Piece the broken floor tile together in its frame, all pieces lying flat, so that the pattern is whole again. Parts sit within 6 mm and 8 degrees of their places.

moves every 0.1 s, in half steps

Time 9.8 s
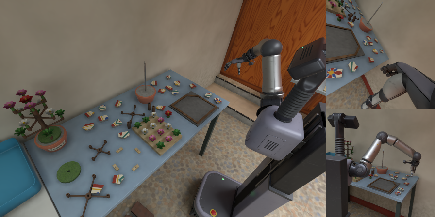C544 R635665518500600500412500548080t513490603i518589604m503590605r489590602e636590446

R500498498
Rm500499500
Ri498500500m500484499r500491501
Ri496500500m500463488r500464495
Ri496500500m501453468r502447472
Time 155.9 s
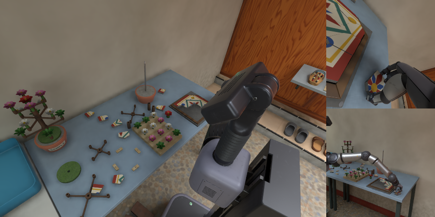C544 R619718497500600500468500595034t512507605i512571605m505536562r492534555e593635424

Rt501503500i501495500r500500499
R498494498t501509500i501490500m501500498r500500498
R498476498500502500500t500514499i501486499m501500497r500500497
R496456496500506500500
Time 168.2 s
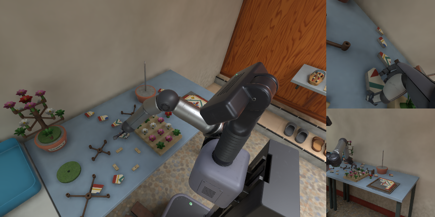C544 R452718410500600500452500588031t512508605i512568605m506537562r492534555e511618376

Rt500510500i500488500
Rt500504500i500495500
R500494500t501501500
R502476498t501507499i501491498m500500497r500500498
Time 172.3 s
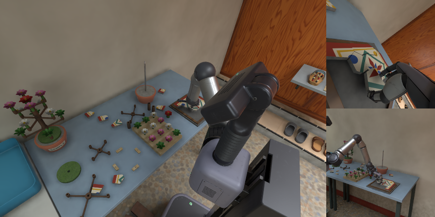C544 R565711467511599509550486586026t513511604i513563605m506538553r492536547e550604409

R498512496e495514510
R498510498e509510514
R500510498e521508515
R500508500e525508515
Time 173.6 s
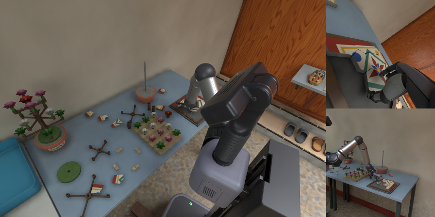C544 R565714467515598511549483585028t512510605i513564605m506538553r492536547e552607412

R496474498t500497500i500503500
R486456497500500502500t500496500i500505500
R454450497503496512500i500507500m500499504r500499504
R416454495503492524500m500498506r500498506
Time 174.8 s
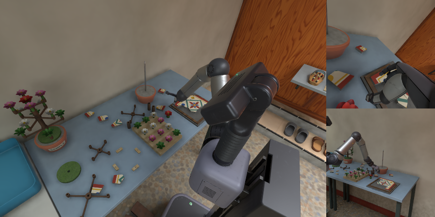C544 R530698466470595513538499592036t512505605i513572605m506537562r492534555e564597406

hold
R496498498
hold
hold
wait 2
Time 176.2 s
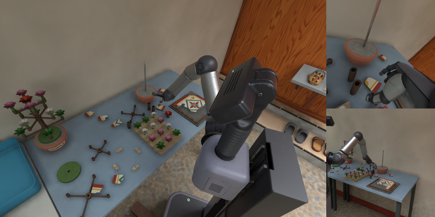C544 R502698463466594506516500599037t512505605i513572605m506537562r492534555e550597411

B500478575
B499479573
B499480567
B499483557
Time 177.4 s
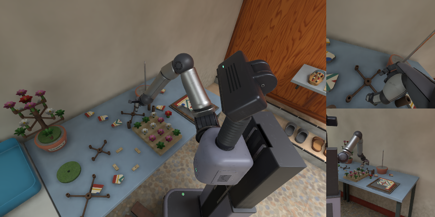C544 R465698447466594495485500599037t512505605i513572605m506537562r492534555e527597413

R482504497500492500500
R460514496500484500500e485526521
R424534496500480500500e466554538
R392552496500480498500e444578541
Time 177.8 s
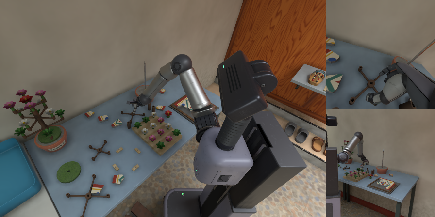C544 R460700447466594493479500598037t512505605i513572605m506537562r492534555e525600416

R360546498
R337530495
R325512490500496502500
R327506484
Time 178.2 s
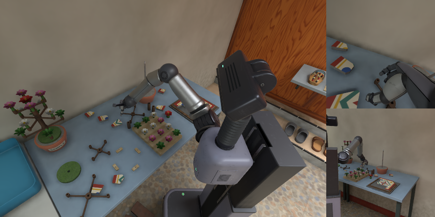C544 R437706447468594491474500597037t512505605i513572605m506537562r492534555e510612415

R353508484
R389512488
R434510494
hold
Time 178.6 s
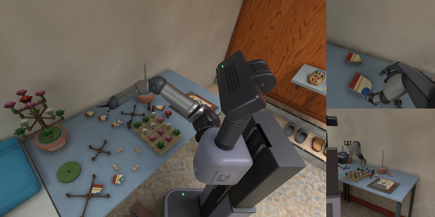C544 R417708446468594491473500596037t512505605i513572605m506537562r492534555e500626412

hold
hold
hold
hold
R494514492
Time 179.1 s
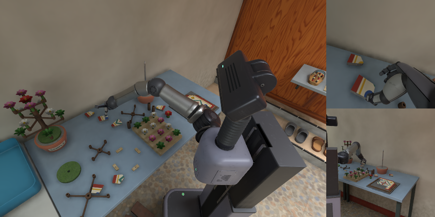C544 R416708446467594491473500596037t512505605i513572605m506537562r492534555e500628411

R487530487
R479544481500498500500
R477548481
R481544485
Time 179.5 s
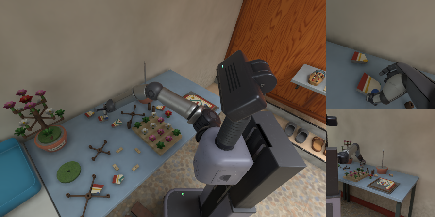C544 R413714444467594490472500596037t512505605i513572605m506537562r492534555e497633409

R487534491
R492520492
hold
R500502498
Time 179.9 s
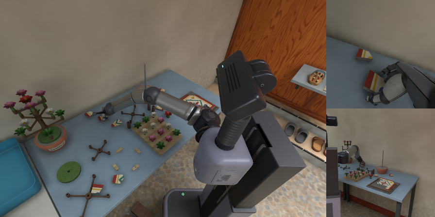C544 R411718443467594490472500596037t512505605i513572605m506537562r492534555e495639408

hold
hold
Rt500504500i500496500
R502498498t500512500i500488500
Ri500488500
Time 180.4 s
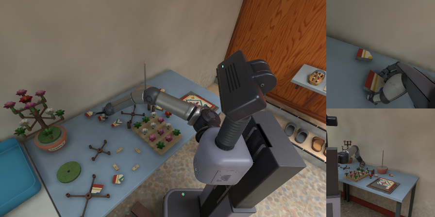C544 R411718443467594490472500596030t512510605i513568605m506537562r492534555e495639408

Rt500511500i500488500
Rt501501500i501497500
R502494498t501506499i501492498m500500498r500500498
R502474498t501512498i502487497m500500497
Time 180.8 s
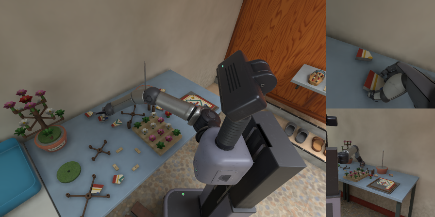C544 R411718443467594490472500596025t513512605i513563606m506537562r492534555e495639408

R502446498t501514497r500500497
R500404498t501517497i502485497m500500497e523440515
R504372498t501516497r500500498e531426522
R508352502500500496500i501485497m500500497r500500498
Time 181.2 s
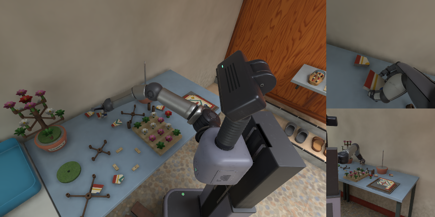C544 R411707443467594490472500596024t513513604i513563605m506537558r492534552e497631409

R520354507497498490500r500500498
R545386520493494478500
R572424532488488465500m500500498r500500498
R596462541483482455500
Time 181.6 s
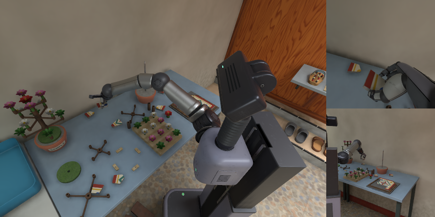C544 R416688445476596487470505595024t513513604i512563605m506537556r492534550e505621415

R611482544479478449500
R622492541477476449500m500500498r500501499
R628496537473474451500e560506563
R632498535471472454500e563510561
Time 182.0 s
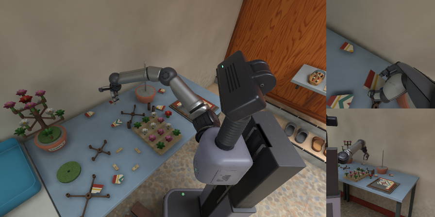C544 R435686452504597475463525590024t513513604i512563605m506537553r492535548e514620424

R634500531468470458500e565516560
R636500529466470462500m500501500r500501499
R638500526462468466500
R642502524460468470500
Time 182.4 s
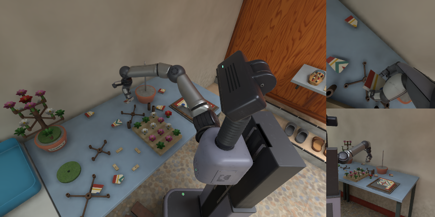C544 R457686456529587461458549577024t513513604i512563605m506538553r492536547e525622433

R644502524459468474500
R643502522457466480500e595548553
R639502520457468486500e597560549
R619504515464470492500e584548535
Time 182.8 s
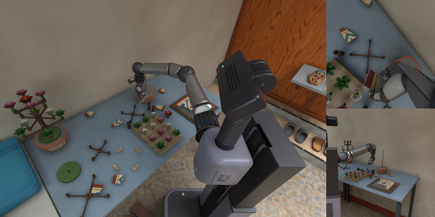C544 R479686460546573449453569555024t513513604i512563605m506538553r492536547e540628441

R597506509470474496500e546488507
R578504506476480497500t500515498i502484497e513436481
R571500510480484499500e496418470
R585498515476484503500e494422466
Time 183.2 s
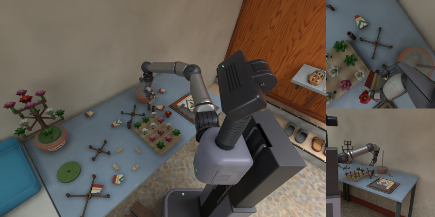C544 R493687461554563445448577537024t512513605i512563605m506538553r492536547e545623441

R607498520470480508500e498436470
R627498523465474514500e503448474
R640496524463472520500e507462482
R644496526463470526500e509476487
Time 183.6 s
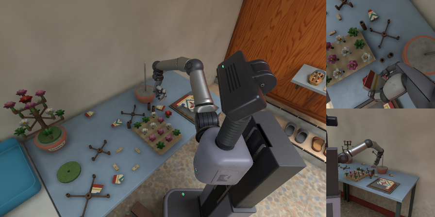C544 R511687464558556441440578516024t512513605i512563605m506538553r492536547e546614436

R646496526466470532500e512488495
R646496526470470536500e512498501
R646496524474470541500e514506505
R645496522478470545500e517514509
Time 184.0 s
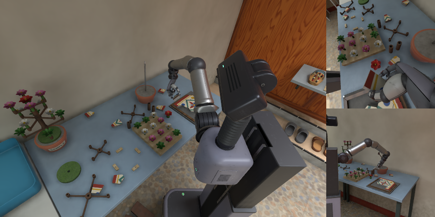C544 R534687468557557440426567493024t512513605i512563605m506538553r492536547e548612436

R645496520485470549500e519520513
R643494518491470551500e519526519
R641494516495470554500e521530517
R637494512501470556500e523536521
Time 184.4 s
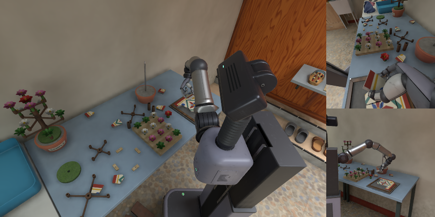C544 R556686471548567444413543477025t512513605i512563605m506538553r492536547e551615438

R635494509507468558500e525542523
R632494505515468557500e525542521
R628494501521466559500e525548521
R616504496525466555500e525554523
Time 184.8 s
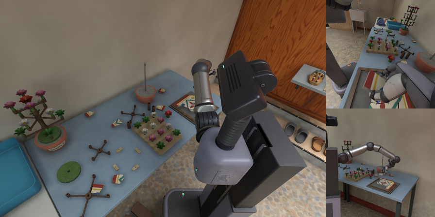C544 R577687473532583455408516464025t512513605i512563605m506538553r492536547e555621441

R602522492525468549500e525564523
R574558492520474535500e517578523
R542598496513484521500e509596524
R518614497e505596520
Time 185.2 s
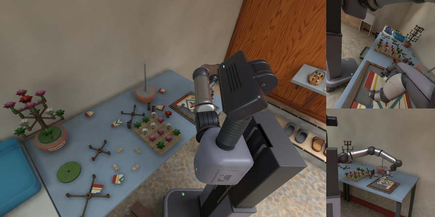C544 R590694472518593469412501452025t512513605i512563605m506538553r492536547e558632444

R506606498e505582512
R504576496e506556506
R502544496e504534502
hold
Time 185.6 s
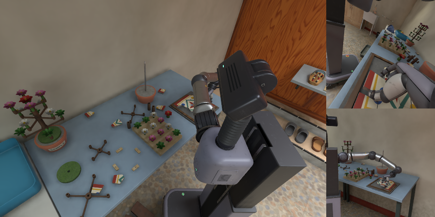C544 R591708472517594470413500451025t512513605i512563605m506538553r492536547e559643446

hold
hold
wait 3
R496498496
hold
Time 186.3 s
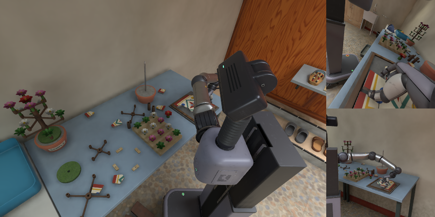C544 R591709472517594470413500451025t512513605i512563605m506538553r492536547e559644446

hold
hold
hold
R496502494502500494500
R496506492501500488500
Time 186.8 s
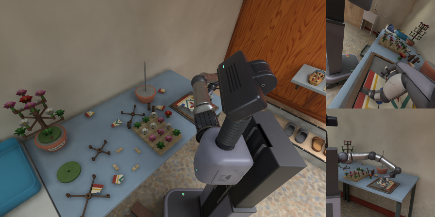C544 R591710472517594470413500451025t512513605i512563605m506538553r492536547e558643446

R492508492501500482500
R492506494501498480500
R494508496501498484500
R496508496499500490500
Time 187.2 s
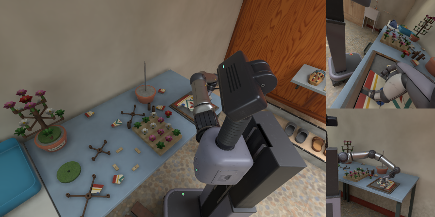C544 R590711471526592471414509450025t512513605i512563605m506538553r492536547e556640446

R496510498500500494500t502516497
R498508500
R498508502
R498506502
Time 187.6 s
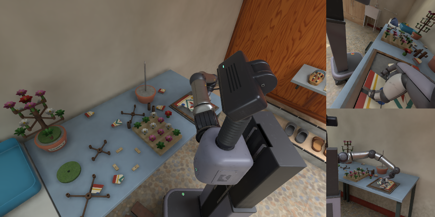C544 R590713471529591471414511450024t512513605i512563606m506538553r492536547e556640446

hold
R498502500
hold
R498500500
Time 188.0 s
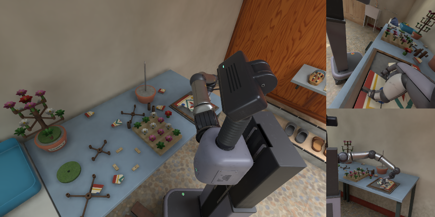C544 R590713472529591471414511450024t512513605i513563606m506538553r492536547e556641446

hold
hold
hold
R498500498t501508499i501492499
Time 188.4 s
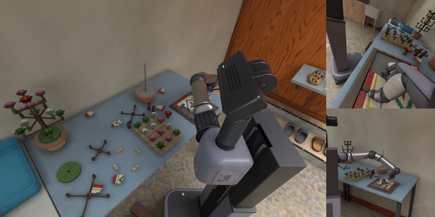C544 R590714472529591471414511450024t512513605i513563606m506538553r492536547e556641446

Rt500499500i500499500
Rt500499500i500501500
R498492498t500498500i500503500
R498472498t500497500i500504500
